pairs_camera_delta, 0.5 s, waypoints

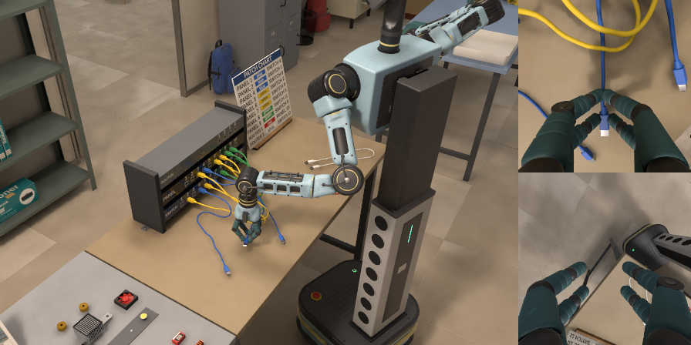R 596 -348 2160, 0 81 59, 4 59 -81, 44, tips 19 -30 131, 19 30 131, -19 30 131, -19 -30 131. L -37 207 1718, -1 82 57, 98 13 -17, 0, tips 18 3 132, 19 -7 132, -19 -12 131, -19 11 131. Base. Camera 1219, 0 -81 -59

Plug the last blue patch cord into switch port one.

R: position x=-1 y=+0 z=+0 rotation rx=+0.0 ry=+0.1 rz=-0.1 grip=+1 index index_x=+0 index_y=+1 index_z=+0 ring ring_x=+0 ring_y=+0 ring_z=+0 | L: position x=-77 y=-17 z=-9 rotation rx=+0.1 ry=+41.2 rz=+29.1 thumb thumb_x=+0 thumb_y=-33 thumb_z=-25 index index_x=+0 index_y=+44 index_z=-40 middle middle_x=+0 middle_y=+43 middle_z=-35 ring ring_x=+0 ring_y=-42 ring_z=-35 | base forward=+0 left=+0 turn_left=+0.0
